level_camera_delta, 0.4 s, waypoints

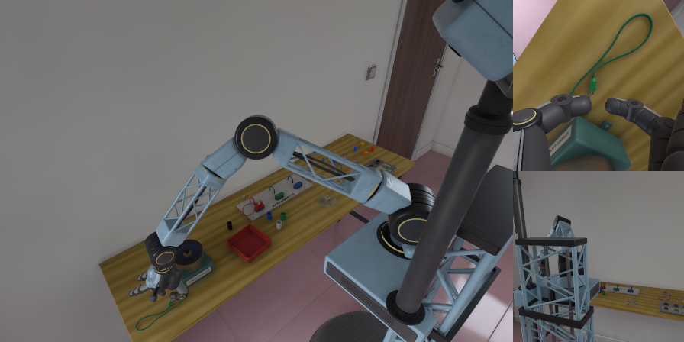R -376 1001 624, -15 99 3, -97 -15 21, 17, tips 0 -21 158, 30 123 159, 0 19 160, -30 125 157. Base. Camera 1051, -3 59 81, 100 5 0

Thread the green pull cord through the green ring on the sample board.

R501545493500502500499t500500501i500502498m500500500r500500500 B500500500
